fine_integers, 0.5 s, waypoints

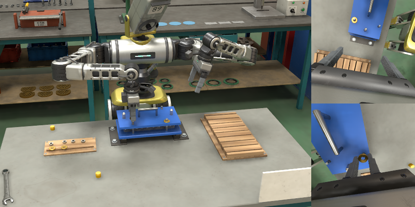R 376 -81 129, 0 0 -100, 100 1 0, 27. L 312 202 233, 1 -31 -95, -100 -1 0, 110. Base. Camera 1961 -243 1002, -88 14 -45, 16 99 1
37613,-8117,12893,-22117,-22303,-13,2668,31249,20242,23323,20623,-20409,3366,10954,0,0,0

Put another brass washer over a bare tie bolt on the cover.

37714,-8181,11822,-22126,-22316,-33,51,31242,20256,23329,20625,-20404,3365,10954,-9,0,-1
